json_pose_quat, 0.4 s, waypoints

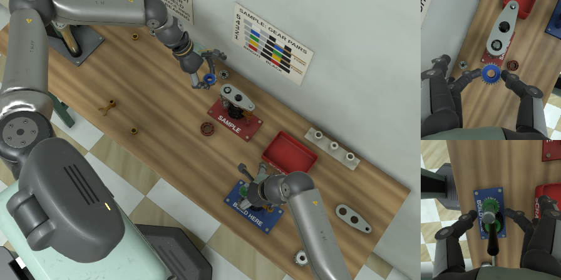R 449 -60 106, -5 31 -95, 99 17 0, 49, tips 0 -35 145, 23 87 140, 0 32 146, -23 87 141. L 575 274 179, 25 -40 -88, -86 -51 -1, 33, tips 0 27 144, 23 -78 145, 0 -24 146, -23 -78 145. Base. Camera 154 -229 1448, 22 26 -94, 76 -65 0
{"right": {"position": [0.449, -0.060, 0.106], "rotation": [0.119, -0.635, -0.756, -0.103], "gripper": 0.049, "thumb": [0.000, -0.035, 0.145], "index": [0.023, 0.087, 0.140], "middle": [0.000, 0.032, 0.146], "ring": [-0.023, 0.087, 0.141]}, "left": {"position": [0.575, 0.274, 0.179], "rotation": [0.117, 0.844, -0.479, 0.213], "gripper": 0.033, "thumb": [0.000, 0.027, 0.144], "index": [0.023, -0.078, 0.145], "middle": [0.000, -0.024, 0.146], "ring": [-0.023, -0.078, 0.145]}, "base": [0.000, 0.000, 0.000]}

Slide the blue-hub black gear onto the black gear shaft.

{"right": {"position": [0.471, -0.187, 0.108], "rotation": [0.136, -0.674, -0.715, -0.128], "gripper": 0.062, "thumb": [0.000, -0.041, 0.145], "index": [0.023, 0.102, 0.130], "middle": [0.000, 0.039, 0.146], "ring": [-0.023, 0.102, 0.129]}, "left": {"position": [0.523, 0.143, 0.213], "rotation": [0.145, 0.777, -0.581, 0.195], "gripper": 0.018, "thumb": [0.000, 0.012, 0.140], "middle": [0.000, -0.002, 0.138]}}
